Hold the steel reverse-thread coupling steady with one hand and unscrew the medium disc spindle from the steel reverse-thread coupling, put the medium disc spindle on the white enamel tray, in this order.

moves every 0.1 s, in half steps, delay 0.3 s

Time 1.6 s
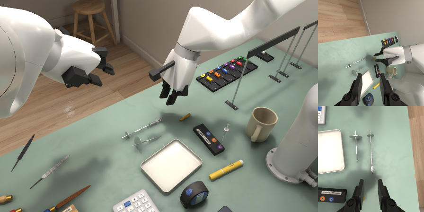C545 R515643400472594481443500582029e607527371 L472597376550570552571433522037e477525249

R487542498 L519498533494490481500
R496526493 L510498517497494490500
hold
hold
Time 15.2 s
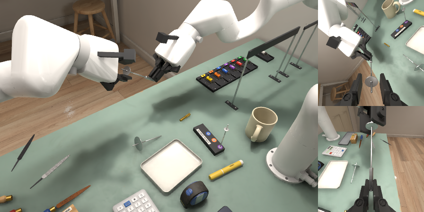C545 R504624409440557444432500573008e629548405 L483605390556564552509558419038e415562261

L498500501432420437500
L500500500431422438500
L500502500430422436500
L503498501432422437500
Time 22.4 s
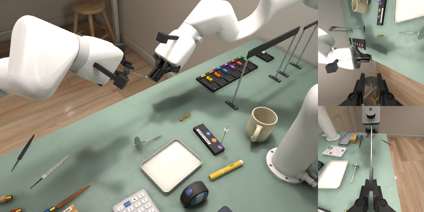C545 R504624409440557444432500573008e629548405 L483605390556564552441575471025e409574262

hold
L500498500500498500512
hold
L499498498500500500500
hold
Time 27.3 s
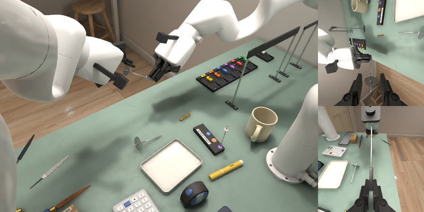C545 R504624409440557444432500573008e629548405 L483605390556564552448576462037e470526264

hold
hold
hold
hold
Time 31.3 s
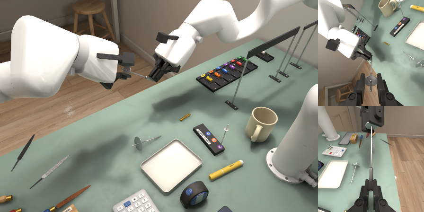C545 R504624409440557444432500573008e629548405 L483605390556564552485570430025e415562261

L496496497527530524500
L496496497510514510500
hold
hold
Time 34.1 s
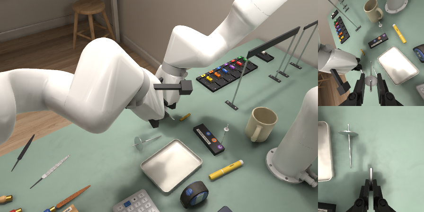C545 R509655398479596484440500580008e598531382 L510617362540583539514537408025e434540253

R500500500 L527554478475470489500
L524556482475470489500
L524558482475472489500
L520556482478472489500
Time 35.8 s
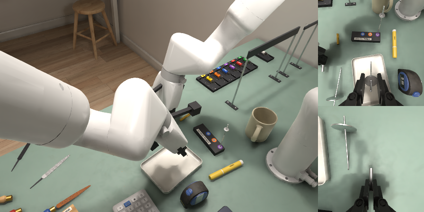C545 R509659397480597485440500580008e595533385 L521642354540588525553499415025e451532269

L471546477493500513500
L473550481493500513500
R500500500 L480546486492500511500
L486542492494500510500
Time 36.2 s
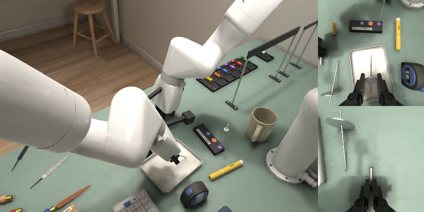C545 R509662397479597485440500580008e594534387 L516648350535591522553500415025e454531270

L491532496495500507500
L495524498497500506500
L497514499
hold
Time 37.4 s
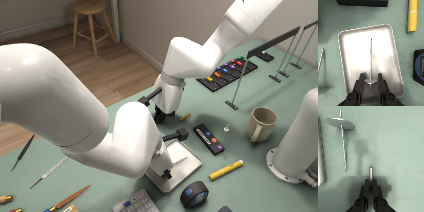C545 R509662397479597485440500580011e594534387 L511661347526595516553500415032e462531278

hold
hold
R501490502 L499490498
R502474503e512486477 L496472497
R504448507500500500540e523476455 L494450497500500500540e476492445
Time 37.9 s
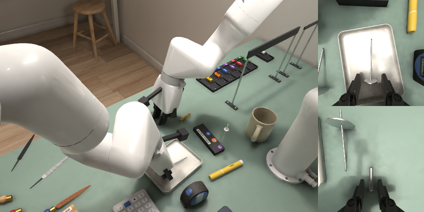C545 R509662397479597485440500580028e594534387 L511661347526595516553500415044e462531278

R507430505500500500540e531468432 L493432495500500500540e457494428
R509416508500500500540e526466403 L490418494500500500540
R513414507499500498540 L489412492500500500539
R511416508499500498540e469484322 L485412494
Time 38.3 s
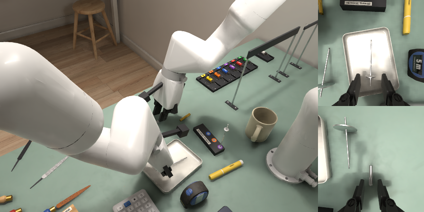C545 R510654398479597485440499580029e598530380 L510653347526595517554500416049e458530269

R507424501497498499540 L487418493
R505432502498500501537 L489432497
R502454503 L494458497
hold
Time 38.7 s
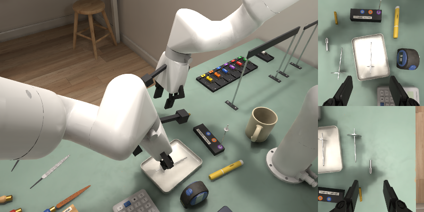C545 R512638399480597485440500580061e595527351 L508637345526595518554501416083e447532253

hold
hold
hold
hold
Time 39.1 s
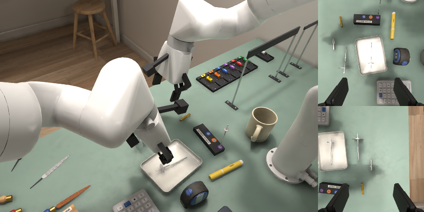C545 R512633399479597485440500580089e594528343 L507631345526595517554500416088e444534250

hold
hold
hold
hold
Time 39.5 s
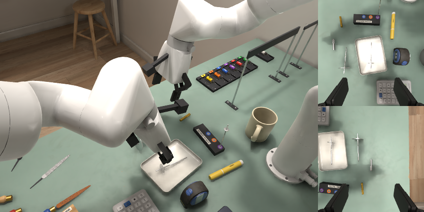C545 R512633399479597484440500580089e594528344 L507631345526595517554500416088e444534250

hold
hold
hold
hold
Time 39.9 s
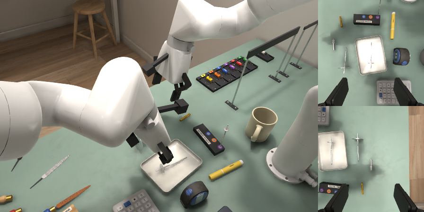C545 R512633400479597484440500580089e594528344 L507631345526595517554500416088e444534250

done
